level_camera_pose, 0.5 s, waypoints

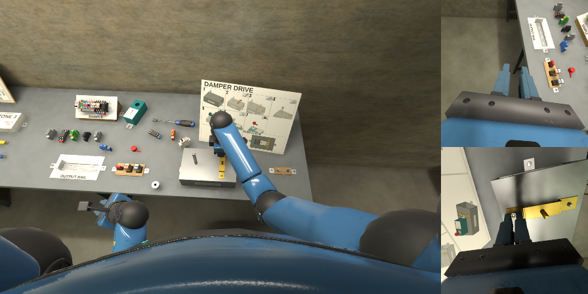R 2 784 407, 0 100 -1, -6 -1 -100, 9. L -386 676 147, -73 64 22, 30 1 95, 22. Base. Camera 881, 0 87 49, 100 0 0
R500696352500600499494499400009 L403669287427564522530501595022 B500500500

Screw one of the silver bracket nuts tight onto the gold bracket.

R502696354500600499408500461000
